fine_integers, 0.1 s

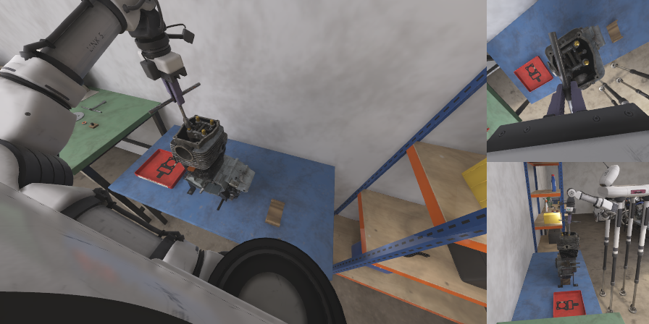R 590 370 550, 10 -2 -99, -29 -96 -1, 13. Base. Head 21 50. Camera 242 28 795, 60 23 -77, 36 -93 0
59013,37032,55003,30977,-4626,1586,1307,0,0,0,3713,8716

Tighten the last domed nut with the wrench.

59478,36835,55109,31129,-4655,536,50,20,4,-6,3731,8710
